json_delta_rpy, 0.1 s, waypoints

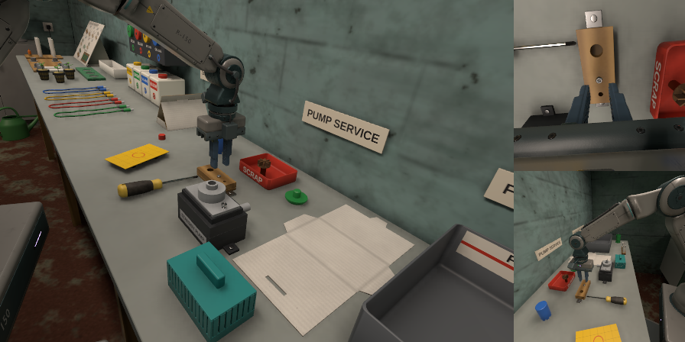R 580 172 69, 0 0 -100, 95 31 0, 24. Base. Camera 403 -480 400, 35 82 -46, 93 -35 10

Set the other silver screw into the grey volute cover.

{"arm": {"position": {"x": -0.3, "y": 1.5, "z": -24.3}, "rotation": {"roll": 0.2, "pitch": 0.1, "yaw": -0.6}}, "base": {"forward": 0.9, "left": 0.0, "turn_left": 0.0}}
